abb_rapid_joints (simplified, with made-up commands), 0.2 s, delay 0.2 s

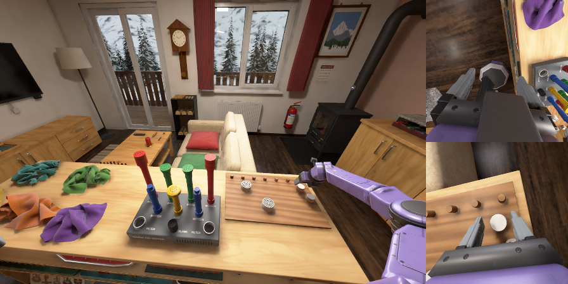R joints 96 74 55 61 91 45 -5, 549 -669 64, 42 -17 -89, -37 -93 0, 59. L joints 166 93 41 110 -12 -160 137, 381 464 331, 0 0 -100, 72 -69 0, 94. Torso joints 771. Base. Camera 136 -23 708, 81 -22 -54, -26 -97 0
T_ROB_R: MoveAbsJ [96.0,74.0,55.1,61.4,90.9,45.2,-4.6], v10, fine, tool0;
T_ROB_R: g_MoveTo 59.0;
T_ROB_L: MoveAbsJ [166.3,93.3,41.4,109.8,-12.4,-160.4,137.2], v10, fine, tool0;
T_ROB_L: g_MoveTo 94.0;
Set_torso [771.0];
Set_base [0.0,0.0,0.0];

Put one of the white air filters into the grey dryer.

T_ROB_R: MoveAbsJ [92.5,72.4,55.4,59.1,94.7,42.2,-5.4], v80, fine, tool0;
T_ROB_L: MoveAbsJ [166.2,93.3,41.4,109.8,-12.3,-160.6,137.3], v10, fine, tool0;
